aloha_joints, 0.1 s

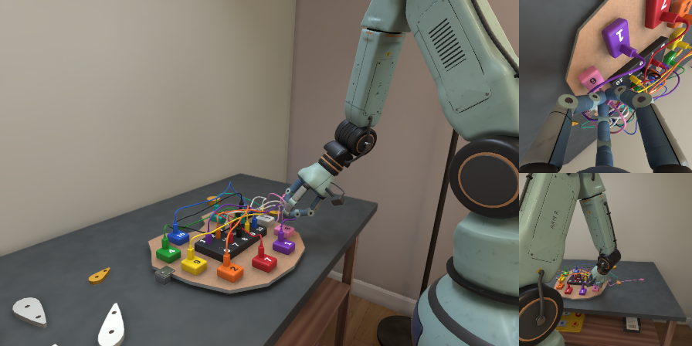R joints 30 15 140 94 39 -149, 365 -67 839, 49 35 -79, 68 42 61, 2, tips 0 -6 144, 10 2 144, -10 2 144. Torso joints 189. Base. Camera 34 569 1143, 53 -80 -27, -83 -56 3
[0.520, 0.259, 2.441, 1.637, 0.673, -2.604, 0.02, 0.000, -0.006, 0.144, 0.010, 0.002, 0.144, -0.010, 0.002, 0.144, 0.189, 0.000, 0.000, 0.000]

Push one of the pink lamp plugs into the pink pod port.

[0.517, 0.266, 2.443, 1.665, 0.671, -2.636, 0.16, 0.000, 0.013, 0.129, -0.020, -0.012, 0.121, 0.020, -0.011, 0.121, 0.189, 0.000, 0.000, 0.000]
